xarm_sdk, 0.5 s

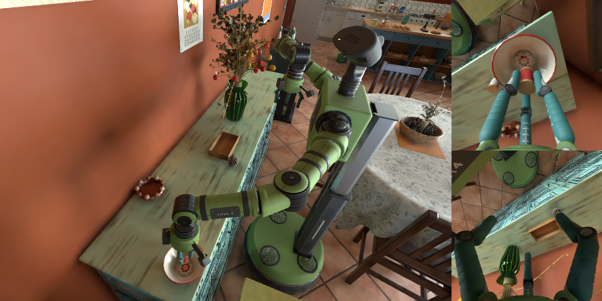R 255 -1 342, 0 0 -100, 0 100 0, 102. L 425 650 102, 3 9 -100, 0 100 9, 27. Camera 238 922 830, 22 -73 -65, -94 -34 7
right.set_servo_cartesian([255.5, -1.1, 342.4, 180.0, 0.0, -180.0])
right.set_gripper_position(850)
left.set_servo_cartesian([425.0, 650.2, 102.2, 174.9, 1.8, 179.8])
left.set_gripper_position(227)

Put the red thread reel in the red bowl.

right.set_servo_cartesian([255.6, -0.8, 342.3, 180.0, 0.0, -180.0])
left.set_servo_cartesian([424.8, 649.4, 62.7, 175.6, 1.6, 180.3])
left.set_gripper_position(2)
